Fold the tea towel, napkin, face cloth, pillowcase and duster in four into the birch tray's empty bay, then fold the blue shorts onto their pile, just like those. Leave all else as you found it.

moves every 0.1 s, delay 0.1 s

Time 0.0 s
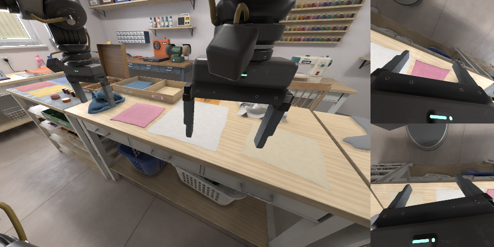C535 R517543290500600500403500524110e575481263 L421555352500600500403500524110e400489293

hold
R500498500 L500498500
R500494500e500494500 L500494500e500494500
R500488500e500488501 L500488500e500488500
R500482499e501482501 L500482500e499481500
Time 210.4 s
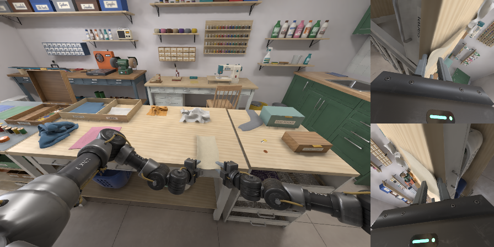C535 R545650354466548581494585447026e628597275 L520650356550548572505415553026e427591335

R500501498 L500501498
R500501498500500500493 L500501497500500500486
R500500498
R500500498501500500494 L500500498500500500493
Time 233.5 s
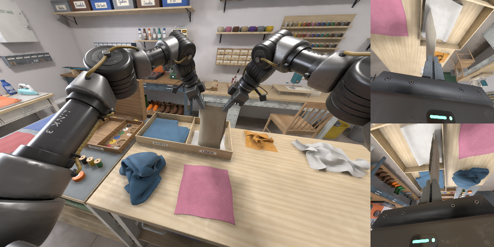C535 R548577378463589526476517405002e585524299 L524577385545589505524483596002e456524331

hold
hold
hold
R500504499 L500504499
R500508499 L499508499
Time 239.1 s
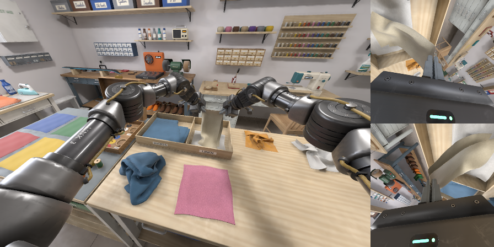C535 R556597411472572564481561423002e588546304 L532597417554572543520439577002e455546338

R502491506504501499500 L501491507503500499500
R503502511506500499500e504503499 L502503510506499498500
R504511513508500498500 L503510513508499498500
R503511514508500498500 L503512514509500498500
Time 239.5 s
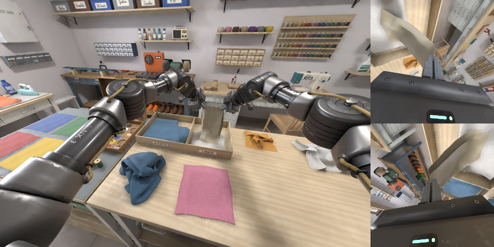C535 R557593413473569567481565426002e587545305 L533593419555569546519436574002e456545338

R503511513508500498500 L503511514509500498500
R503511512508500498500 L502511513509500498500
R503512511508500498500 L502512511507500499500
R503514509507500498500 L502514509506500499500e500511501
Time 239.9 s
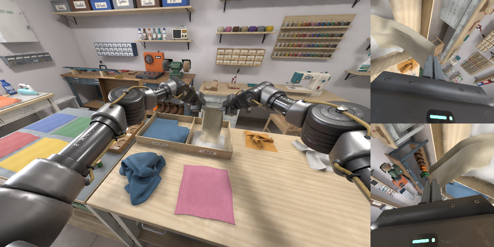C535 R558597418475563574483572433002e588550305 L534597425557562554517427566002e455551338

R503515508506500499500 L502515508506499499500
R502516507505500499500 L501515507506499498500
R502515507505501499500 L501516507505500498500
R501515507505501499500 L501515508505500499500
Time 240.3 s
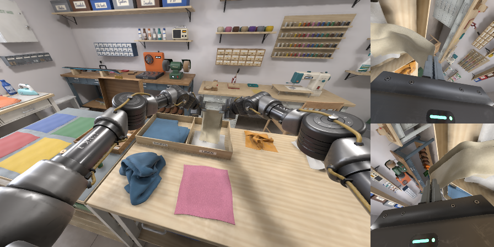C535 R559603422476557579485578439002e589556306 L535603428558557559515422561002e455556339

R502515507505500499500 L501516507505500499500
R502515507505500499500 L502514507505500499500
R502510504 L501510504
hold
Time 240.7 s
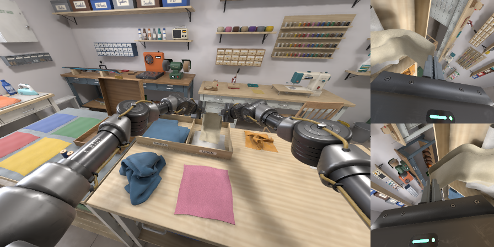C535 R560609425477552582486582444002e588562306 L536610431559552562514418555002e456563339

R501499500
hold
hold
hold
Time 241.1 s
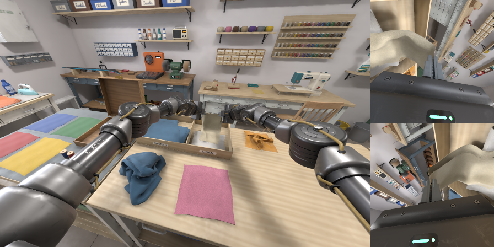C535 R560610425477551583486583445002e587564306 L536610431559551562514417555002e457564339

hold
hold
hold
R499490493497500500500 L498490493497499501500
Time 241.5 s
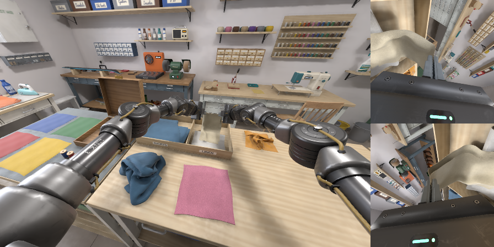C535 R560611425477551583486583445002e587564306 L536611431559551562514417555002e457564339

R497480486493500501500 L496480487493499502500
R496473482490500502500 L495473483491500502500
R496473481489500502500 L495473482490500503500
R496474482490500502500 L495474483490500503500
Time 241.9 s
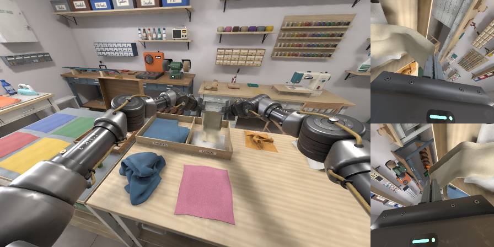C535 R559603420476558578484577438002e590557306 L535603427558557558515423562002e454557339

R497475483490500502500 L496475483489500503500
R497475483490500502500 L496475483489500503500
R497475483489500502500 L496474483490500503500
R496477481490500502500 L495477482490500503500
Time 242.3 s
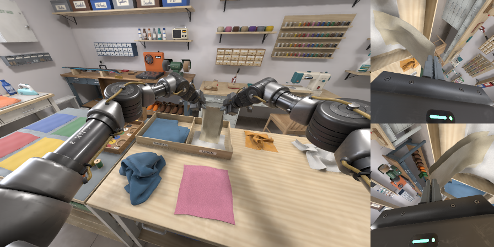C535 R557592413473568568482566427002e589544304 L533592419555568548518434573002e454545337

R495480480490500502500 L494481480490500502500
R495484480491500502500 L494484480491500502500
R496484481491500502500 L495484481491500502500
R496484481491500502500 L495484481491500503500
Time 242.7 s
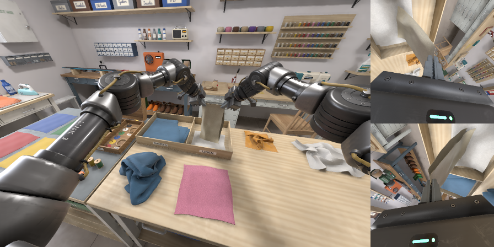C535 R555586406471574561480557420002e588539303 L531586412554574540520443580002e454539336

R496483480491500502500 L495483480491500503500
R496484479491500502500 L495484479491500503500
R496484479490500501500 L495483480491500502500e505480492
R496483480490500501500e488482495 L495484480491500502500
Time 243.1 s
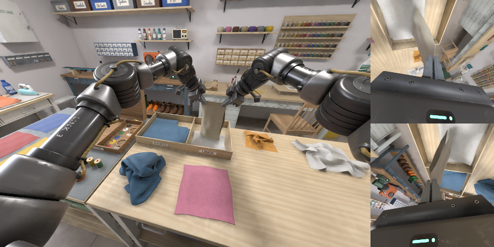C535 R553578397469581550478545413002e585531301 L529578404551581529522455587002e456530333

R495484481491500502500e489482496 L494484481491499502500
R495490481492500502500 L495490482491499502500
R497498483492500501500 L496497483492500503500
R498503484492500501500 L497503484493501503500
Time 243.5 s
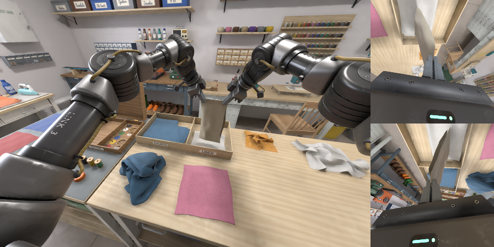C535 R551574391467585542477536409002e583526300 L527574397549584521522465591002e457526332

R497504485493500501500 L496504485493500502500
R496503484493500502500 L495503484493500502500
R496502483493500502500 L495502483493500502500
R497502483493500501500 L496502483493500502500
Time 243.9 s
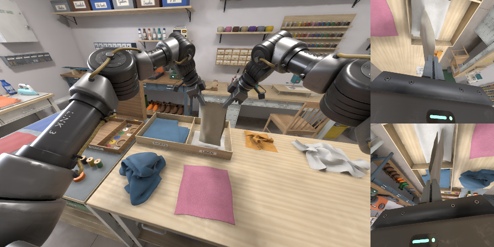C535 R550576385464587533476526406002e583525299 L526576391547587513523474594002e457525331

R497502484493500501500 L496502484493500502500
R497503484493500501500 L496502485493500502500
R497503485493500501500 L496502486493500502500e498495497
R498502490495500501500e502496497 L497502490e497496498
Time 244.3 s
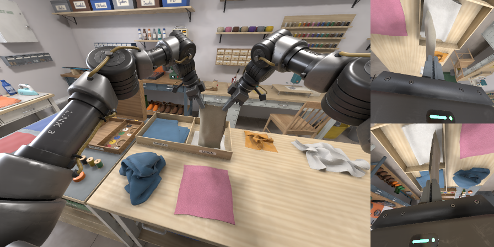C535 R548576379463589525476517404002e583524299 L524576385545589504524483596002e457524330

R499502495 L498502495498500501500
hold
R501502500 L500502500
R501502501 L500502500
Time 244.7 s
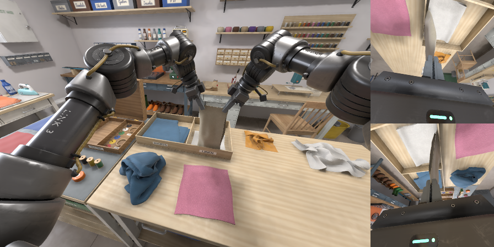C535 R548577377462590522476514404002e584523299 L524577383544590502524486596002e457523330

R501502500 L499502500
L499501500
R500502499 L499502500
R500505499 L500505500
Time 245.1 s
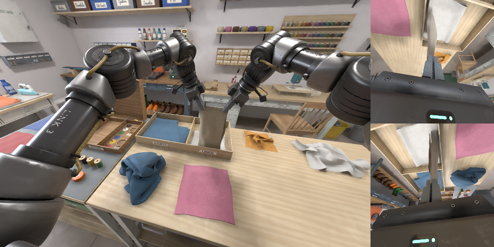C535 R548577377462590522476514404002e584523299 L524578383544590502524486596002e456523330

R501508500 L500508500
R501506500 L500506500
L499502500
hold
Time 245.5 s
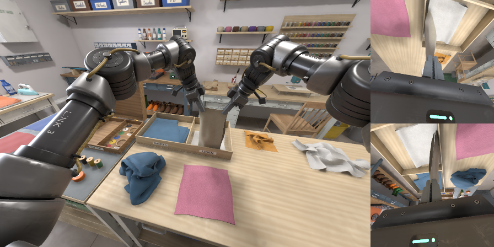C535 R548580377462590522476514404002e585525299 L524580383544590502524486596002e455525331

hold
hold
R501504500 L500504500
R501509500 L500509500
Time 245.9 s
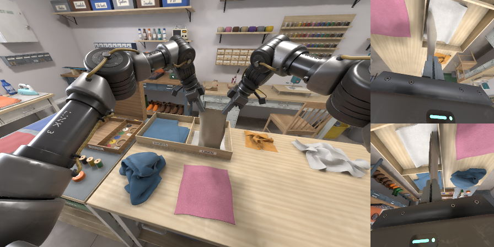C535 R548580377462590522476514404002e586525299 L524580383544590502524486596002e455525331

R500512500 L499511500
R500511500 L499511501
R501509502501500499500 L500509503501500500500
R502507505502500499500 L501507505502500500500
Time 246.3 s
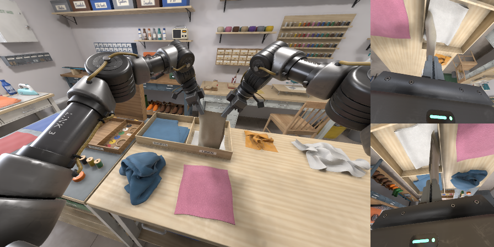C535 R548584377462590522476514404002e587527299 L524584383544590502524486596002e454527332

R502506506502500499500 L501506507503500500500
R502506507502500499500 L501506507503500500500
R502506509503500499500 L501506509503500499500
R503505512504500499500 L502505512504500499500
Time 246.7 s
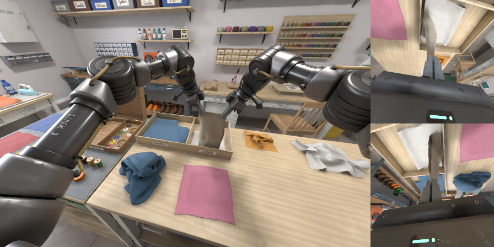C535 R549587380463589526476517405002e587530300 L525587386545589505524482595002e454530333

R503504513504500499500 L502504514504500499500
R504504513504500499500 L503504513504500499500
R504504513505500499500 L503504513504500499500
R504504513505500498500 L503504513505500500500
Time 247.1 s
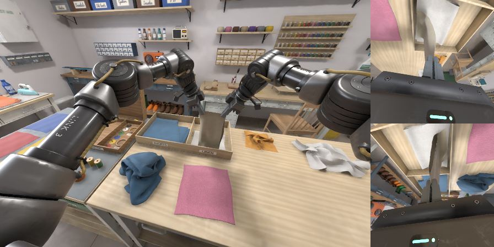C535 R550588385464588530476522405002e586531301 L526588391546588509524478594002e455531334

R503505513505500498500 L502505514505499499500
R504507513506500498500 L503507514506499499500
R503508514506500499500 L502508514506500498500
R504508514506500499500 L503508514507500499500
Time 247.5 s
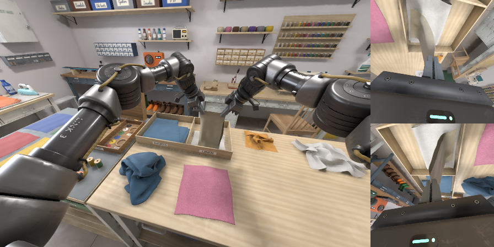C535 R552591391466586537477530408002e586534302 L527591397548586516523470592002e456534335

R504508514506500498500 L503508514507500499500
R504508514507500498500 L503508514507500499500
R503507514507500498500 L503507514506500498500
R503508513507500499500 L502508514506499498500
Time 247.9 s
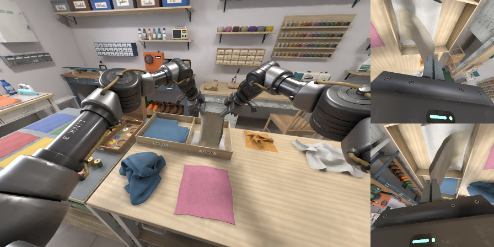C535 R553594396467584544478539410002e587538303 L529595402550584523523461589002e456538336

R503509512507500498500 L502509513507499499500
R503510511507500498500 L502510512507500499500
R503511511507501498500 L502511511507500499500
R503511510507501499500 L502511510507500498500
